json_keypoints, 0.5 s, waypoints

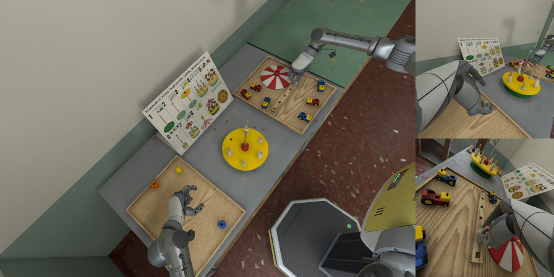R 607 -480 38, 1 5 -100, 26 96 5, 6, tips 16 35 135, 17 66 136, 7 47 80, -11 43 71. L 568 313 173, -15 -64 -75, -89 41 -18, 31, tips 13 -18 134, 17 -84 135, 7 -47 80, -11 -44 71. Base. Camera 340 355 1013, 38 -27 -89, -75 -65 -13
{"right": {"points": [605.9, -485.6, 157.7, 603.9, -492.2, 37.3, 610.6, -467.6, 38.5], "thumb": [15.9, 34.6, 134.5], "index": [16.7, 65.7, 136.0], "middle": [7.1, 46.9, 79.9], "ring": [-10.6, 43.3, 71.0]}, "left": {"points": [585.6, 389.3, 263.8, 544.9, 323.2, 168.7, 590.8, 302.0, 177.7], "thumb": [13.2, -17.8, 134.1], "index": [16.7, -83.8, 135.2], "middle": [7.0, -47.0, 79.8], "ring": [-10.7, -43.5, 71.4]}, "base": [0.0, 0.0, 0.000]}

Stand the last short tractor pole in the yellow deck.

{"right": {"points": [605.2, -486.1, 178.2, 603.9, -490.0, 57.8, 609.2, -470.7, 58.8], "thumb": [16.9, 48.3, 130.4], "index": [19.8, 49.7, 130.8], "middle": [7.1, 47.0, 74.5], "ring": [-10.6, 43.4, 65.6]}, "left": {"points": [585.7, 389.1, 263.8, 545.0, 323.0, 168.8, 591.0, 301.7, 177.8], "thumb": [13.5, -17.9, 134.1], "index": [16.7, -83.9, 135.9], "middle": [7.0, -47.0, 79.9], "ring": [-10.7, -43.5, 71.5]}}
